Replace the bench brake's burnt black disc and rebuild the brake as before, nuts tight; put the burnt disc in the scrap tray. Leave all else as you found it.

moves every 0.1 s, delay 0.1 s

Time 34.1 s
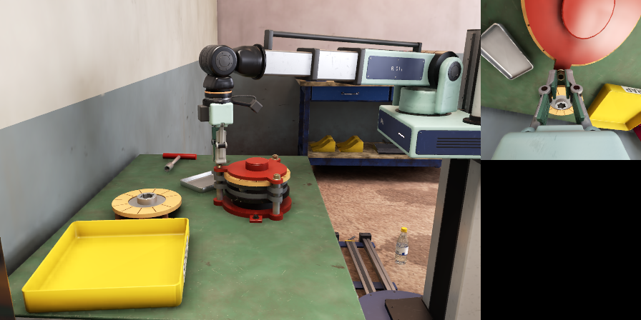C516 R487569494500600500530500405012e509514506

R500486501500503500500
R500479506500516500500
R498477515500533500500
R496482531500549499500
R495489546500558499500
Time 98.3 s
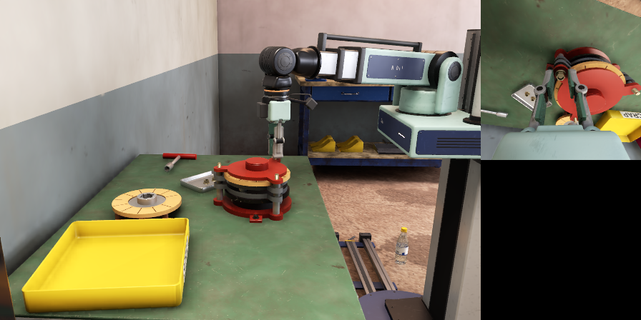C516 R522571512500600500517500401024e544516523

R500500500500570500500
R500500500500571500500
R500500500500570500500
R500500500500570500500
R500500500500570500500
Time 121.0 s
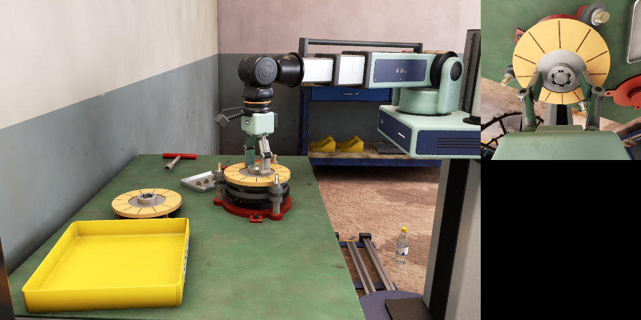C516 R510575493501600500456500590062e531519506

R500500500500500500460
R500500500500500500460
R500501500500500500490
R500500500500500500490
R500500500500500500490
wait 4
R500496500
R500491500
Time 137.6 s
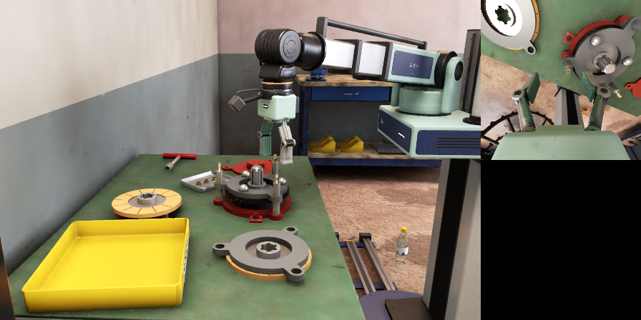C516 R518562469500600499456500590072e537508483

R499521519
R499516506
hold
hold
hold
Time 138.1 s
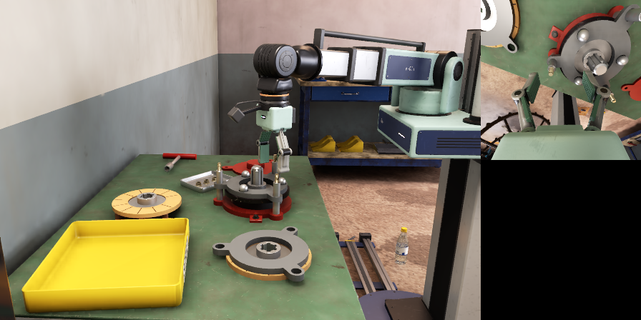C516 R518569476500600500456500590072e538514492

R500508499
R500518499
R500529499
R500534500
R500533500
R500529500
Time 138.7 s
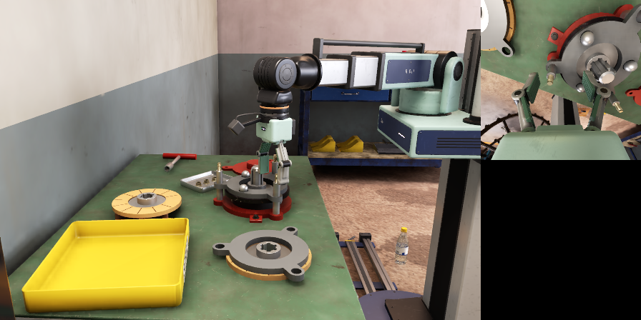C516 R518577476500600500456500590072e538521491

R500521500
R500515500
R500508500
hold
hold
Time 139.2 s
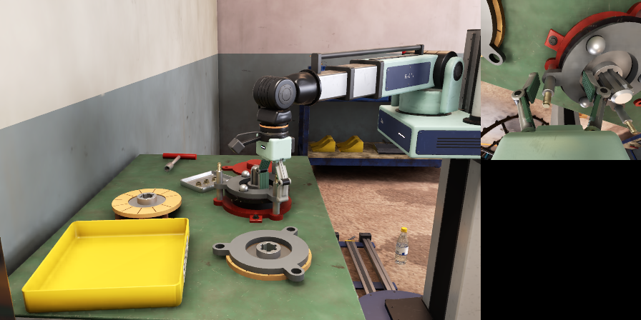C516 R518586476500600500456500590072e538528491

hold
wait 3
R500500500500500500460
R500500500500500500460
R500500500500500500460
R500500500500500500460
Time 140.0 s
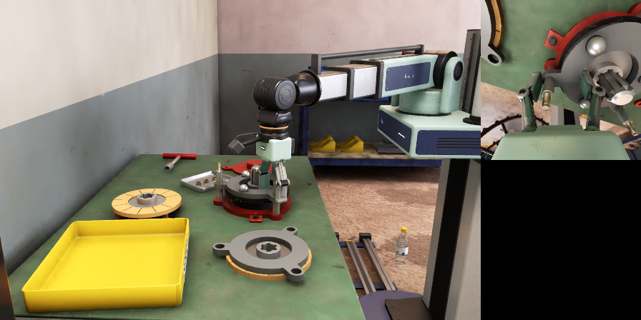C516 R518586476500600500456500590063e538528491

R500500500500500500490
R500500500500500500490
R500500500500500500490
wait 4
R500497500
R500494500
R500489500
R500483500
R500479500
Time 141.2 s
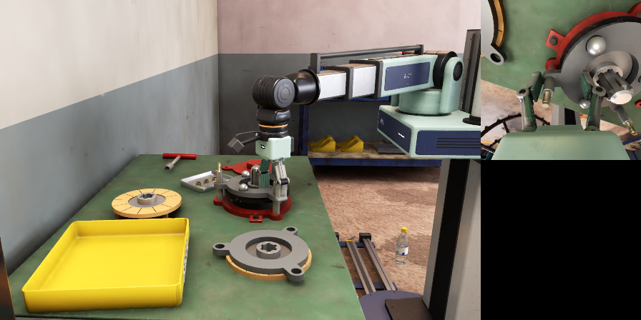C516 R518585476501600498456502590063e537528492

R500476500
R500472500503500502500
R500472500
R500473500
R501476500503500501500
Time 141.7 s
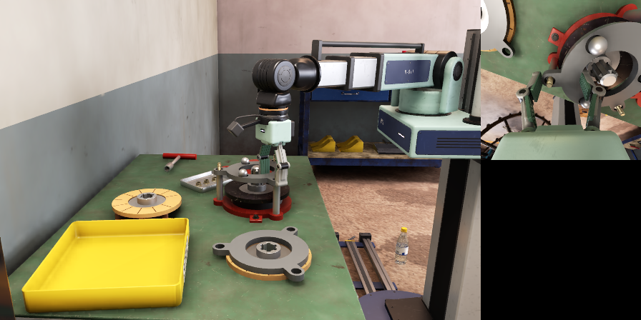C516 R518575476500600498456502590063e537520492

R500478500
R500479501
R500484501
hold
hold
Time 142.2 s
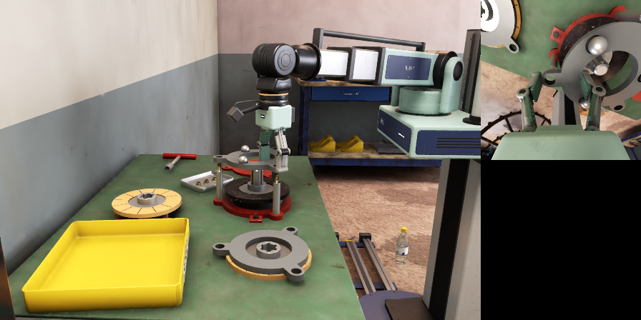C516 R518568476501600499456502590063e537514492

hold
R501488499503500502500
R501480494504500502500
R501476477
R502480458504500502500
R502487441
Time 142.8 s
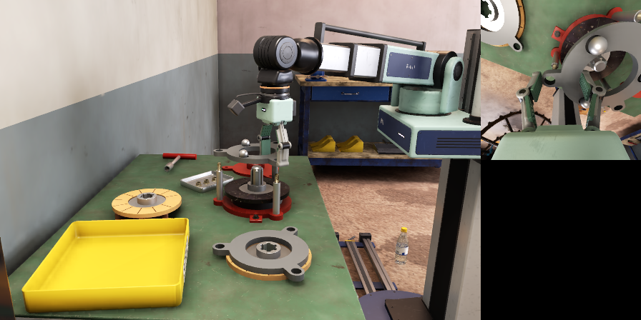C516 R518564474500600500456500590063e537510489

R503492434
R503495431
R503497431
R503498431
R503500431
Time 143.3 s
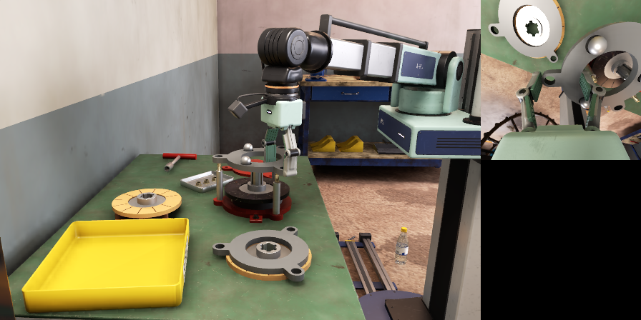C516 R519561446500600501456499590063e536507464

R503507433
R502516436
R502531446
R502543457
R502551473
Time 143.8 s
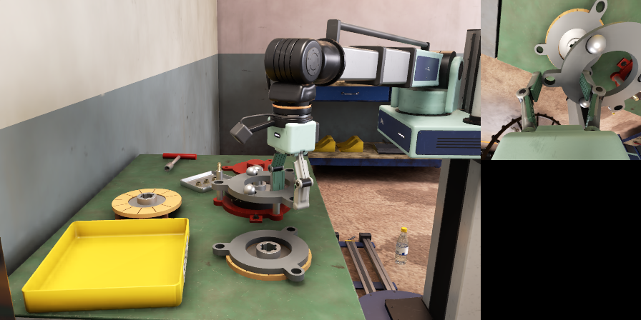C516 R520568418500600501456499590063e536512437

R501553485
R500543495
R500530499
R501517501
R501509502
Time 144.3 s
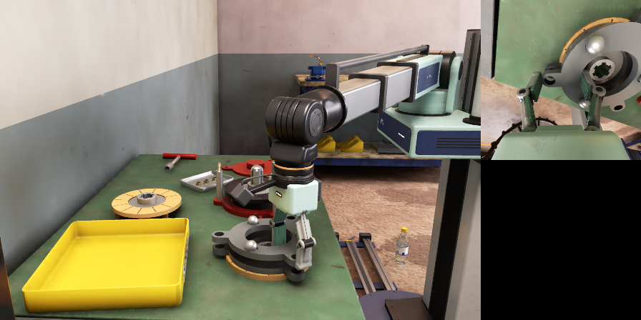C516 R520589410500600500456500590063e535531430

R500503501
hold
hold
R500496500
hold
